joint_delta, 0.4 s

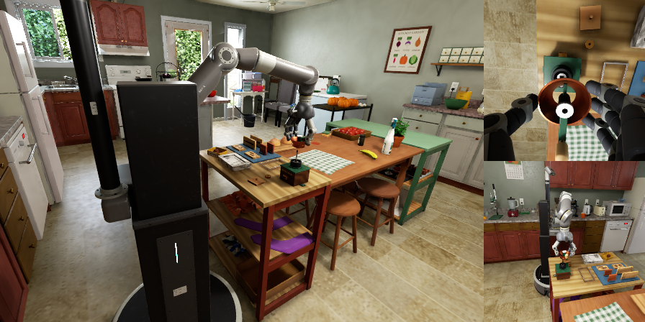R joints 72 40 -25 68 -9 90 -132, 102 -658 1027, 2 0 -100, 99 16 2, 82, tips 0 -53 176, 30 42 178, 0 52 178, -30 42 178. Torso joints 708. Base. Camera -796 77 1362, 83 -40 -38, -42 -91 3

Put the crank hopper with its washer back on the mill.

R498490499535507473504485t500521497i500492499m500480498r500491499 B500500500
